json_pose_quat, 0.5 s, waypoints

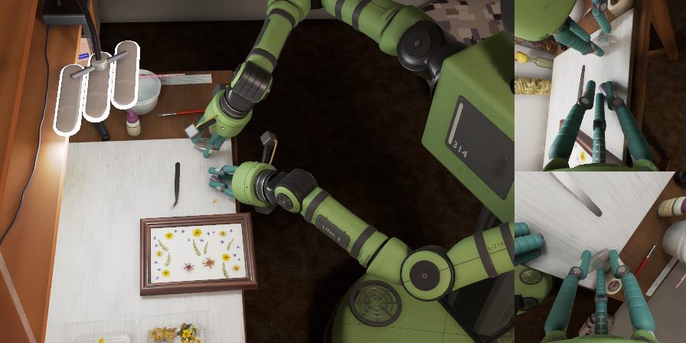R 419 -445 33, 28 -31 -91, 60 -68 42, 33. L 446 -355 31, 25 -81 -53, -91 0 -42, 18. Camera 984 539 1346, -36 -51 -78, -83 56 2
{"right": {"position": [0.419, -0.445, 0.033], "rotation": [0.200, 0.914, 0.346, 0.077], "gripper": 0.033}, "left": {"position": [0.446, -0.355, 0.031], "rotation": [0.180, 0.544, -0.684, 0.452], "gripper": 0.018}}

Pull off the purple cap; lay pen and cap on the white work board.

{"right": {"position": [0.413, -0.438, 0.074]}, "left": {"position": [0.445, -0.348, 0.045], "rotation": [0.180, 0.545, -0.684, 0.451], "gripper": 0.019}}
